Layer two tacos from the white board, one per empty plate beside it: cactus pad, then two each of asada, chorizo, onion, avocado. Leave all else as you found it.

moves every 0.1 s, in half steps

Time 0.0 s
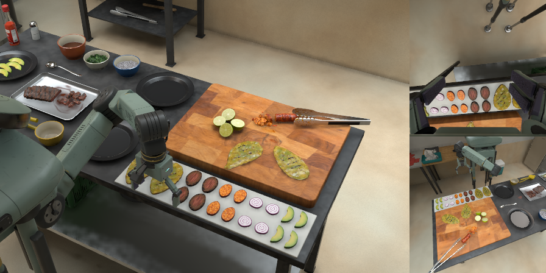C541 R469762494500600500418500557120e432741566

hold
E490504
E465513
E432524
E405534
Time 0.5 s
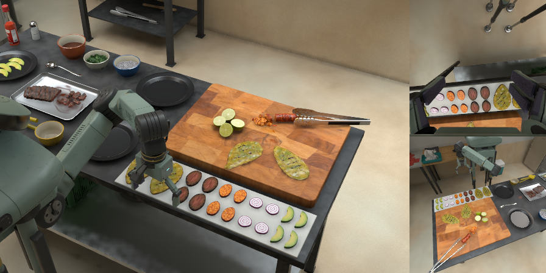C541 R469762494500600500418500557120e432741566

E395537
E406533
E435523
hold
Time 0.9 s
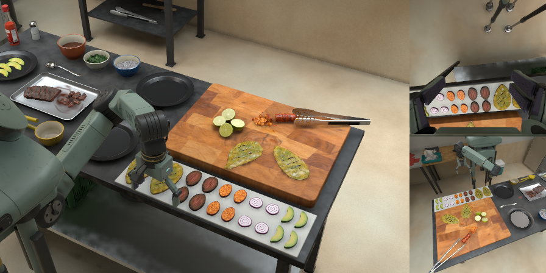C541 R469762494500600500418500557120e432741566

hold
hold
hold
hold
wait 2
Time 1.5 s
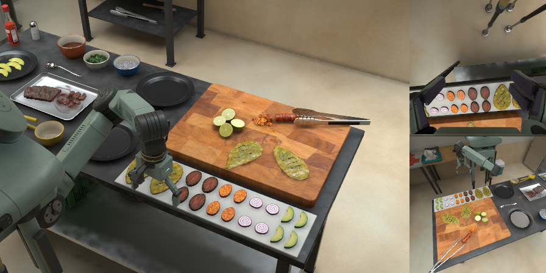C541 R469762494500600500418500557120e432741566

B505496503
B514488509
B525478516
B533471521
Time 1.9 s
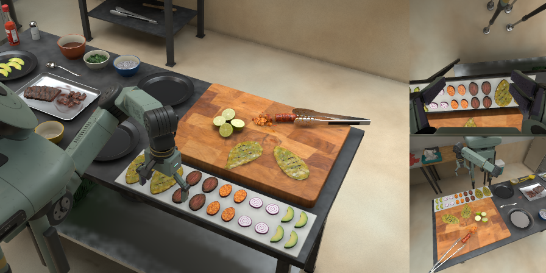C541 R477762500500600500416500554120e436740570

B539467524
B538468524
B533472521
B525479516
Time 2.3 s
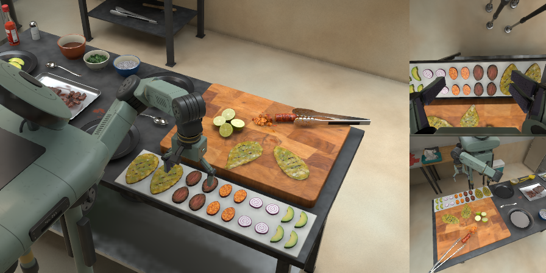C541 R493762514500600500413500549120e448741581

B514488509
hold
hold
hold
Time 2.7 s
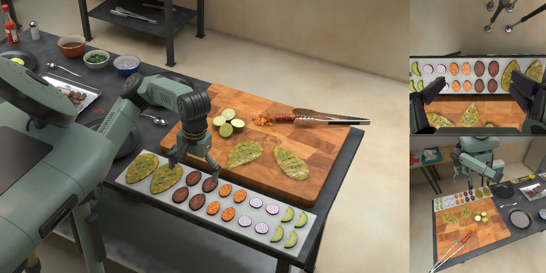C541 R495762516500600500412500548120e450741583

hold
hold
hold
R486504514e473494511
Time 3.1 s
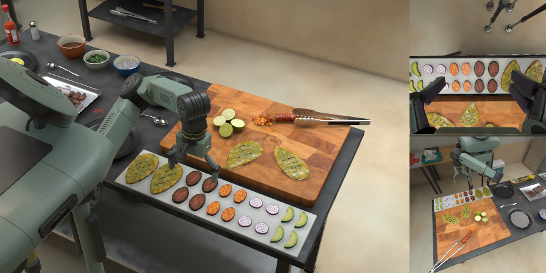C541 R494762516500600500412500548120e450741583

R473510530500496500500e441486522
R461514541500470500500e420484528
R459514544500442500500e414484526
R459514544500422500500e408482521
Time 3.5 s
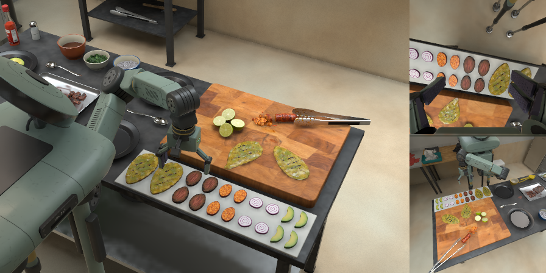C541 R487765524500600500402500522120e435738588

R461514541500412500500e413486514
R460514540499408502500e414488510
R461514541499406502500
R461512541500406500500
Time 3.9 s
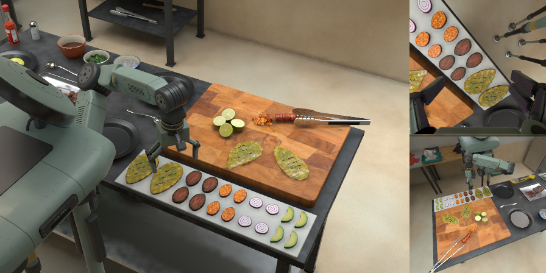C541 R478768533500600500410500456120e416734590

R463512539500408500500
R463512539500408500500e420490491
R463514539499408502500e439514502
R463514539499410502500e434510495
